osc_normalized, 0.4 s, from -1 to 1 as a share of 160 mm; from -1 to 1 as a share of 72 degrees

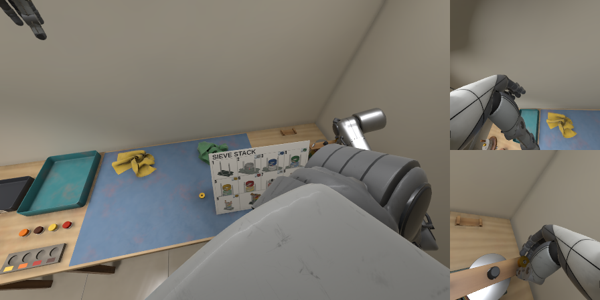R 122 -817 184, -2 1 -100, 24 -97 -1, 24, tips 15 31 135, 25 71 135, 6 70 135, -11 70 131. L 691 -61 670, 0 0 -100, -100 0 0, 104, tips 9 10 133, 25 -112 135, 6 -113 135, -11 -113 131. Base. Head -43 52. Camera 108 -55 783, 45 -43 -79, -69 -73 0

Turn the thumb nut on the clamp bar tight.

[0.000, -0.003, 0.000, -0.001, -0.001, -0.095, 0.87, 0.008, 0.068, -0.017, -0.003, -0.026, -0.005, 0.002, -0.008, -0.004, 0.000, -0.021, 0.000, 0.000, -0.002, -0.001, 0.000, 0.000, 0.000, -1.00, 0.000, 0.000, 0.000, 0.000, 0.000, 0.000, 0.000, 0.000, 0.000, 0.000, 0.000, 0.000, 0.000, 0.000, 0.000, 0.000, 0.000]
